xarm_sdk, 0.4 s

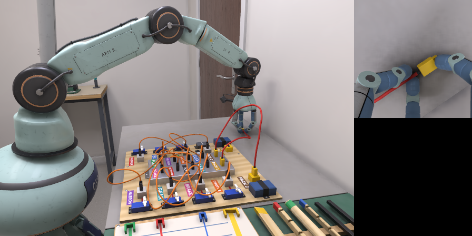R 625 159 17, 2 6 -100, 97 26 3, 25, tips 0 -10 147, 34 20 146, -10 5 147. Base. Camera 227 -670 367, 15 94 -31, 99 -17 -4
arm.set_servo_cartesian([625.2, 159.4, 17.5, 178.0, -2.9, 105.0])
arm.set_gripper_position(148)
arm.move_thumb(0.0, -10.4, 146.7)
arm.move_index(34.2, 19.9, 146.0)
arm.move_middle(-9.7, 5.4, 147.1)
base.move(0.0, 0.0, 0.0)

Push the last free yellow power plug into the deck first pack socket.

arm.set_servo_cartesian([623.8, 156.2, 30.8, 168.3, -16.3, 101.6])
arm.set_gripper_position(132)
arm.move_thumb(0.0, -9.4, 146.4)
arm.move_index(32.2, 17.8, 148.3)
arm.move_middle(-8.2, 5.0, 146.6)
base.move(0.0, 0.1, 0.0)
